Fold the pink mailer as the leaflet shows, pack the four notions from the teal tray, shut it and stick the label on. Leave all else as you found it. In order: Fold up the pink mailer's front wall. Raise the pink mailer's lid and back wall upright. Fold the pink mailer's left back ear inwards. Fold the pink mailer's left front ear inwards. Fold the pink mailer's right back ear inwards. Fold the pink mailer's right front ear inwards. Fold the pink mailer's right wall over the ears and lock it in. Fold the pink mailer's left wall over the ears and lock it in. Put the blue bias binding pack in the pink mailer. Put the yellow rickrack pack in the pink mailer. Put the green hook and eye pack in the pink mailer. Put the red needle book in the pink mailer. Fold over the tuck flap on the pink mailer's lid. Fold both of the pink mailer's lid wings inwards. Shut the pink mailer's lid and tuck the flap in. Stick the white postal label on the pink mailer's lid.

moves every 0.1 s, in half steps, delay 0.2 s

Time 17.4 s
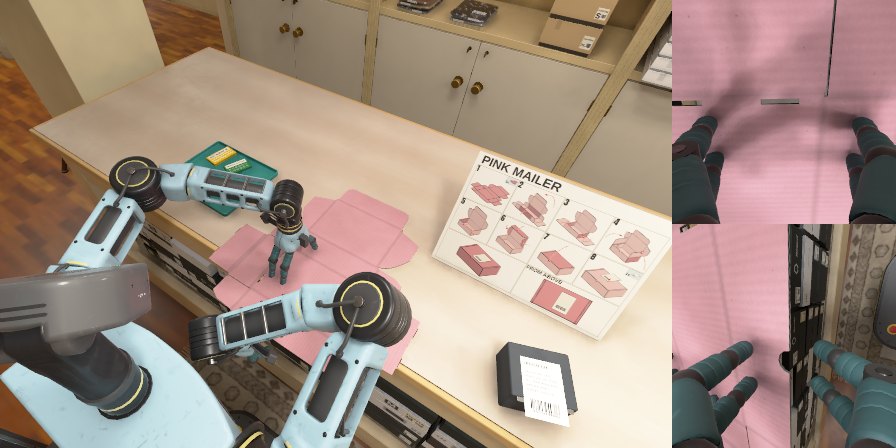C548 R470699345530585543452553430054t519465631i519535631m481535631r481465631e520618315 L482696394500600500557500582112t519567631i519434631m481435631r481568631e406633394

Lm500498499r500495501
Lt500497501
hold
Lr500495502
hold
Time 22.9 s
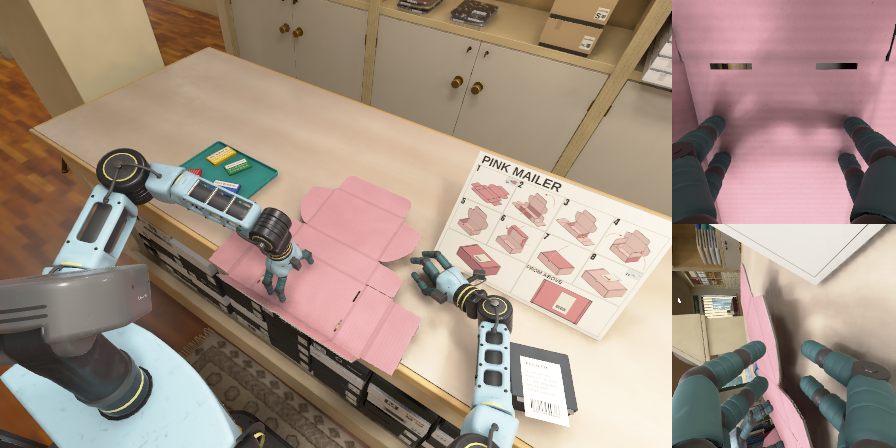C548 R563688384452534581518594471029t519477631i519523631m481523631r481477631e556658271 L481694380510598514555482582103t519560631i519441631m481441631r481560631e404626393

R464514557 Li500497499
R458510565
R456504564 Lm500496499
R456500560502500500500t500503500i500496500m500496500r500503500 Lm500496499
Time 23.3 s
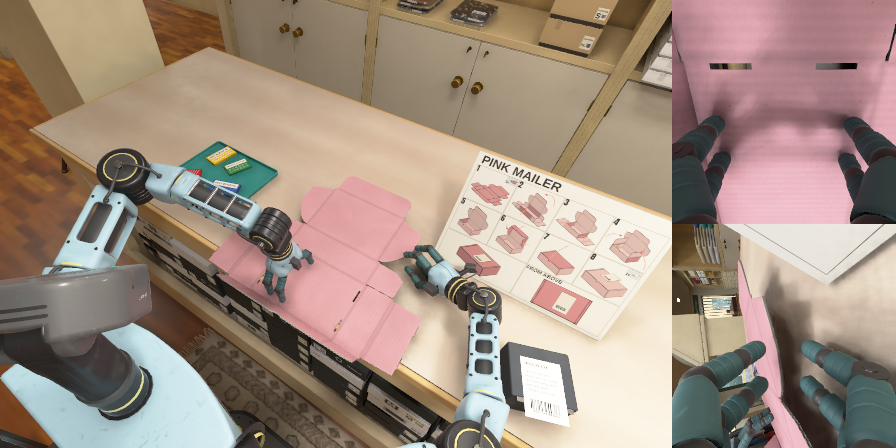C548 R558690392451534580518594471029t519477631i519523631m481523631r481477631e555660278 L481694380510598514555482582104t519560631i519440631m481441631r481560631e404626393

R460498547512498496500t500505500i500495500m500495500r500504500 Lm500495499
R469498529524496493500i500495500m500495500r500504500 Lt500500499
R475496515536494491500t500505500i500495500m500495500r500504500 L498516500498500504500
R480496509542494492500t500504500r500504500 L500520502488500510500
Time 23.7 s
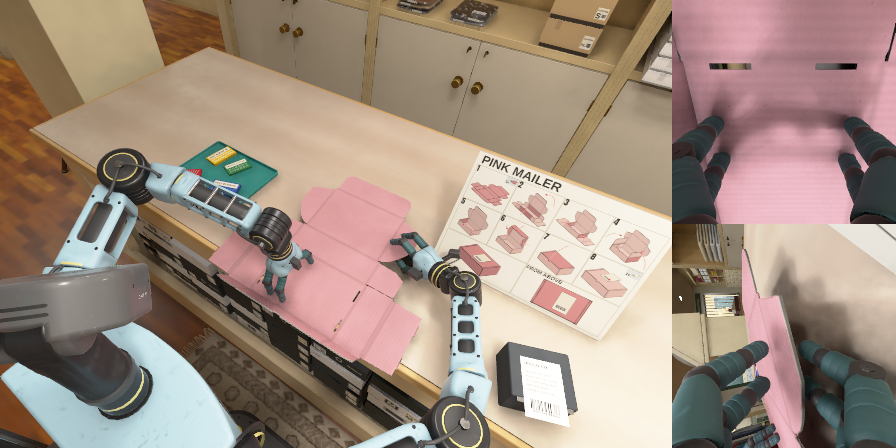C548 R551689401451530582520595477021t519481631i519519631m481519631r481480631e552662285 L481694380510598514555482582104t519560631i519440631m481441631r481560631e404626393

R484494507544494490500t500505499i500493498m500492498r500507498 L500524504482500513500m500496500
R486490507544492490500t500512495i500481491m500481491r500519492 L502524504480500513500t500500501m500497500r500499501
R486486505544490490500t500518491i500471484m500471484r500527485 L500522502484500511500m500498500
R488484504542488488500t500497501i500504502m500503501r500497502
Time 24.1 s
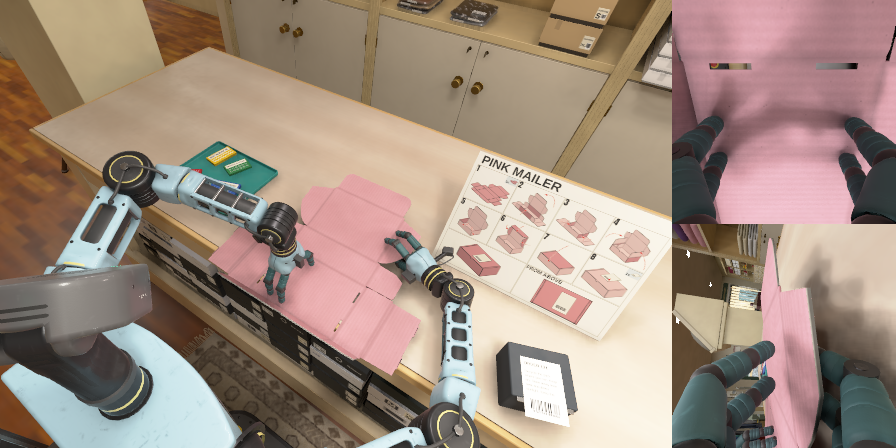C548 R548687403448512585526596503007t519488630i519511629m481512630r481488629e550670285 L482696381503600504556495583104t519560630i519440631m481438631r481560631e406629393

R490476500541484485500t500493504i500511505m500508504r500490505 Lm500499500
R488466498537480481500t500492504i500512505m500509504r500488506
R486456494535478479500t500496502i500509503m500507503r500493503 Lm500500499
R486450488533476477500t500499500r500498501 Li500499500
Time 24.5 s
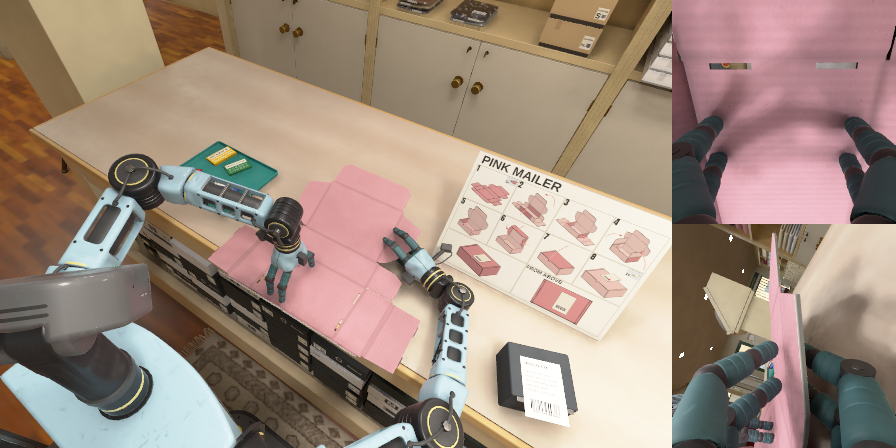C548 R546683403441496581533590529015t519485631i519516631m481516631r481486631e546674290 L482696381500600500555500583105t519561631i519439631m481438631r481561631e407630393

R487446486533476477500t500501499m500500501
R485444483533476477500i500498499m500498499r500501499 Lm500501500r500498500
R483444483529478473500i500496499m500496499
R483446483521478469500i500494499m500495498 Lm500501501r500497501
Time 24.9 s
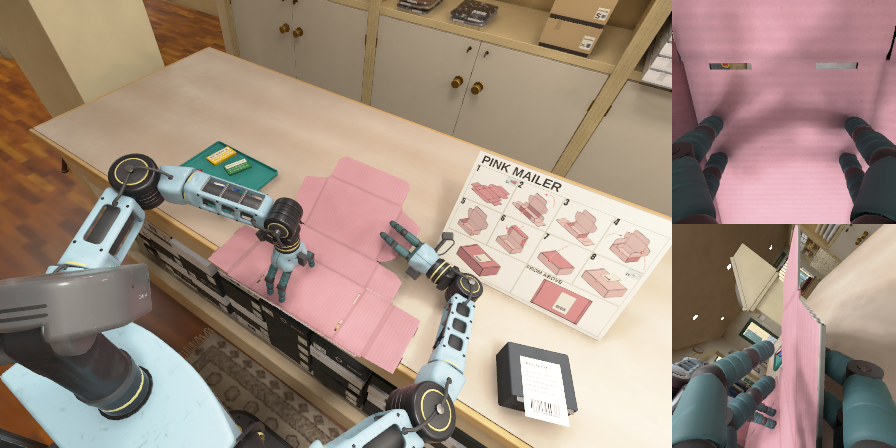C548 R544674400429489570539576551020t519485631i519522633m481521633r481484632e544671297 L482696381500600501555499583105t519561631i519439631m481438630r481561631e407630393

R483448483515478463500i500494499m500494498 Lr500497501
R481448481511478460500i500494499m500494498 Lt499499501
R479448481509480458500i500494498m500494498 Li500500501m500502501
R477448479507480458500m500494498
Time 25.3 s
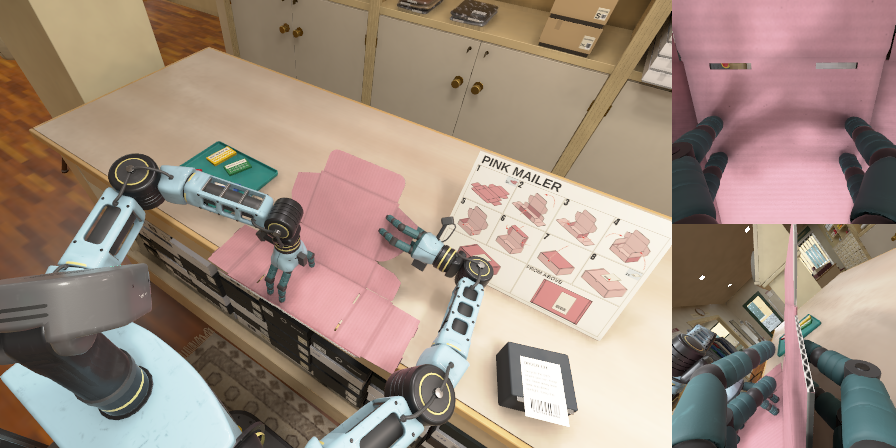C548 R541664397419498559546560565016t519485631i519517632m481518632r481485631e544663301 L482696381500600501555499583105t519561631i519439631m481438631r481561631e407630393

R475450479507480458500 Lt500499500m500503501
R475452481507480458500i500497499
R471454481504482458500
R469454481500486456500 Lm500503501
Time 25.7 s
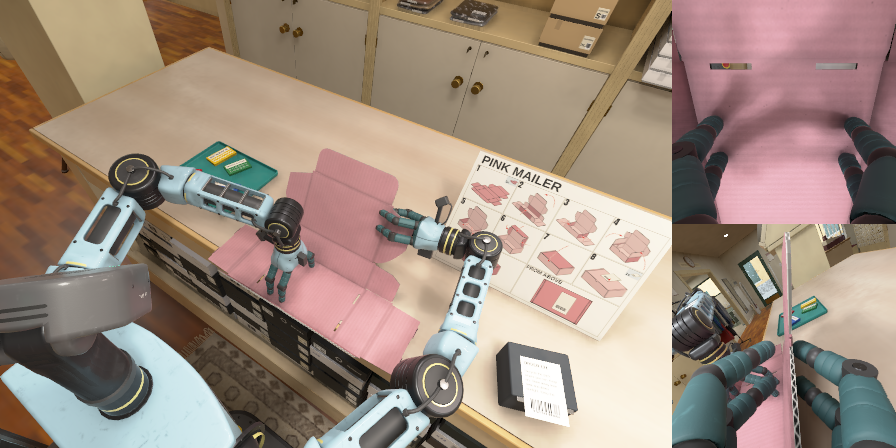C548 R537655394414517549551544574012t519485631i519514631m481515631r481485631e545654302 L482696381500600501555500583105t518560631i519439631m481439631r481560631e407630393

R467454481498488456500 Lt500499500i500501500
R465456481498488456500i500499500e500440490 Lm500504501
R461458483498488456500i500499500e496438496 Lr500497501
R459462483498488456500i500501500m500498500 Lm500504501
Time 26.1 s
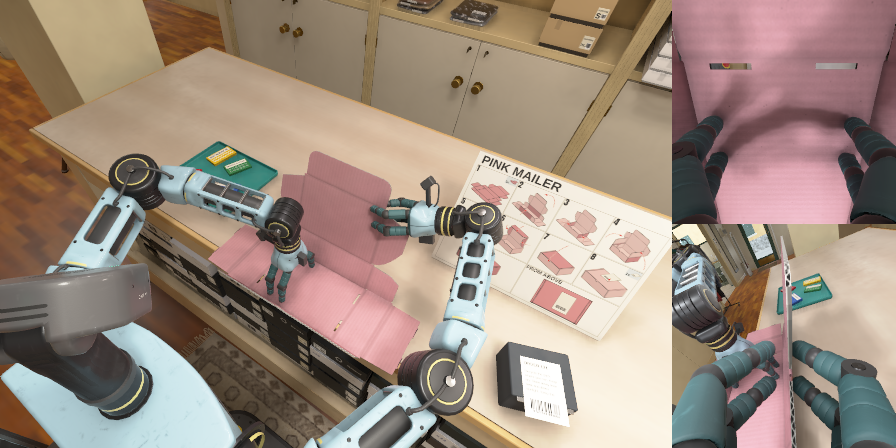C548 R532648391418540541555530578012t519485631i519513631m481514631r481485631e546645300 L482696381500600500555500583105t518560631i519439631m481439631r481560631e407630393

R457466480496488456500 Li500501500
R455468480496490454500 Lt500498500m500504501
R451470480494492454500i500501500 Lm500505501
R447474480494496454500t500503500i500497500r500503500
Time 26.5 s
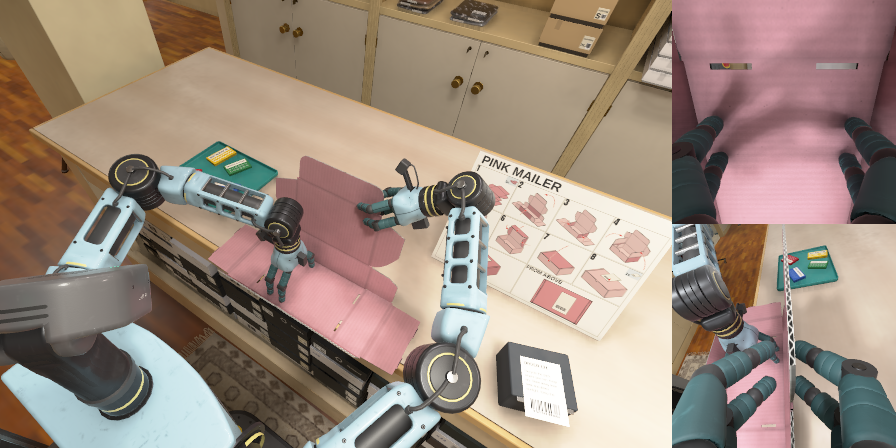C548 R525641387430562535556516581013t519485631i519514631m481514631r481485631e545635299 L482696381500600500555500583105t518560631i519439631m481439631r481561631e407630393

R447478482494496456500t500504500i500496500m500499500r500504500
R445482484494496456500m500499500r500504500 Li500502501
R444484490490498456500t500504500i500501500m500501500r500504500 Lt500499501
R442486496488500456500t500504500m500501500r500504500 Lm500505502r500496501
